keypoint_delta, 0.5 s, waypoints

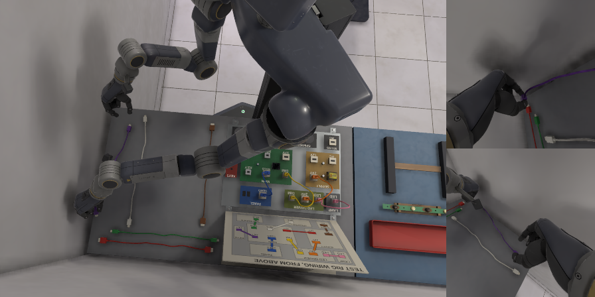R -340 1009 378, 14 92 -36, -98 7 -20, 17, tips 15 24 124, 15 70 126, 6 43 74, -10 41 66, -22 39 60. L -441 1105 51, 2 90 -44, 99 5 15, 2, tips 15 -35 124, 16 -59 125, 6 -44 65, -10 -42 58, -22 -41 53. Base. Camera 1206, 1 97 24, 100 -1 0

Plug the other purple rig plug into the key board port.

R488556428484513626492514643t500500500i500500500m500500500r500500500l500500500 L493467478506521578517524570t501493498i501506498m500500500r500500500l500500500 B500500500
